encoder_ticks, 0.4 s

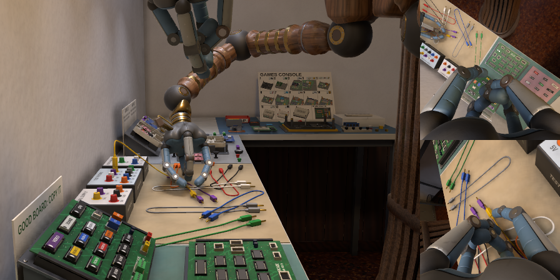R joints 57 89 -114 114 121 -40 114, 555 -93 38, -12 68 -72, 12 -71 -69, 0, tips 0 19 150, 20 0 179, 0 -23 109, -19 0 179. L joints 73 102 -74 105 128 -102 26, 540 366 363, -22 -30 -93, -96 26 14, 0, tips 0 -19 149, 20 0 179, 0 24 110, -20 0 179. Torso joints 301. Base. Camera 581 1174 383, -6 -98 -18, -100 6 0
2693,3062,748,3347,3430,1587,3340,0,0,19,150,20,0,179,0,-23,109,-19,0,179,2880,3205,1207,3239,3503,891,2343,0,0,-19,149,20,0,179,0,24,110,-20,0,179,301,0,0,2048

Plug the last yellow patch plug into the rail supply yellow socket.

2701,3013,733,3347,3420,1624,3336,0,0,26,141,20,0,179,0,-25,114,-20,0,179,2881,3205,1207,3239,3503,891,2343,0,0,-25,143,20,0,179,0,26,114,-20,0,179,301,0,0,2048
